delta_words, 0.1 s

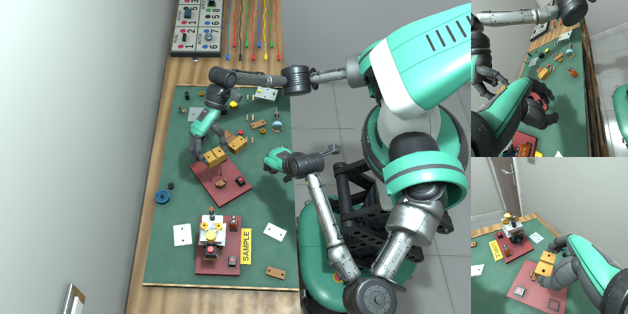R -71 996 697, 26 88 -39, -84 0 -55, 51, tips 16 13 124, 24 79 125, 6 79 125, -10 43 56, -22 42 51. L 130 1033 653, -1 100 0, 48 0 -88, 27, tips 15 -26 125, 23 -68 126, 6 -67 125, -10 -40 66, -21 -39 59. Base. Camera 1157, 0 82 57, 100 0 0

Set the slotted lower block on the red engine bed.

R down 5 close 15t501516498i499493499m500493499r500500500l500500500 L right 0 open 1t500501500m500500500r500500500l500500500 B500500500
